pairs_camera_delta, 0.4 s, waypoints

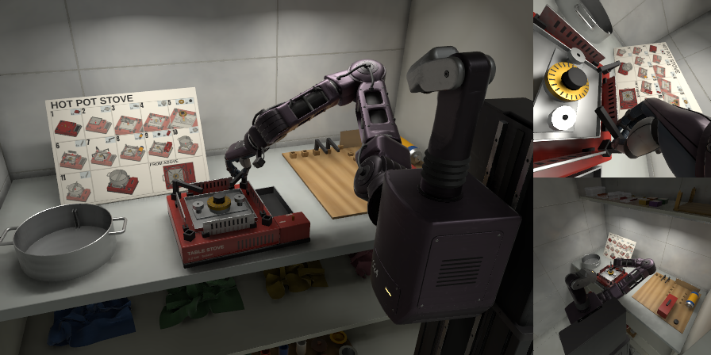R -68 -8 1146, 8 68 73, -93 -21 29, 5, tips 12 31 104, 19 49 105, 4 49 105, -8 36 47, -19 35 43. Base. Camera 643, 1 -88 -47

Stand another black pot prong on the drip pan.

position x=+0 y=+0 z=+0 grip=+15 thumb thumb_x=+0 thumb_y=-8 thumb_z=+0 index index_x=+0 index_y=+6 index_z=+0 middle middle_x=+1 middle_y=+7 middle_z=+0 ring ring_x=+0 ring_y=-2 ring_z=+5 little little_x=+0 little_y=-2 little_z=+4 | base forward=+0 left=+0 turn_left=+0.0
